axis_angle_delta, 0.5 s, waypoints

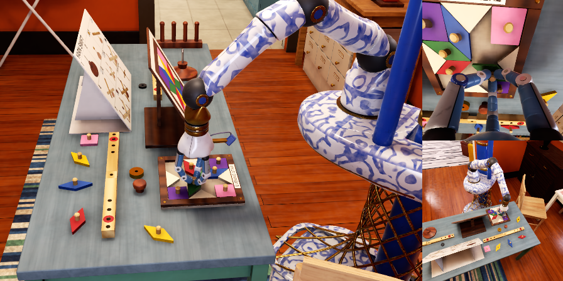R 281 488 47, 1 -1 -100, -33 94 -1, 8, tips 0 -12 145, 10 6 145, -11 6 145. Base. Camera -387 1296 834, 51 -67 -54, -78 -63 4

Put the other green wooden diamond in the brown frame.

position: 0.1 -0.1 -0.9; gripper: 0.0; thumb: 0.0 0.7 -0.3; index: -0.8 -0.5 -0.5; middle: 1.0 -0.4 -0.5
